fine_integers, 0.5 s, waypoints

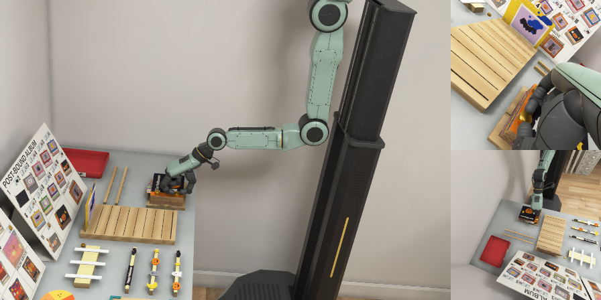R 496 12 50, 3 1 -100, 99 11 3, 7, tips 22 37 128, 24 73 130, 8 54 76, -14 51 67. Base. Camera 508 1598 1071, -10 -88 -46, -99 4 12
49573,1228,4975,20839,23328,456,710,2178,3691,12830,2403,7258,12959,808,5362,7554,-1360,5139,6715,0,0,0

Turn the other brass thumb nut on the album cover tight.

49359,1242,4825,24688,19038,323,0,2220,4078,12620,2436,6786,12760,807,5364,7544,-1358,5143,6707,-20,0,0
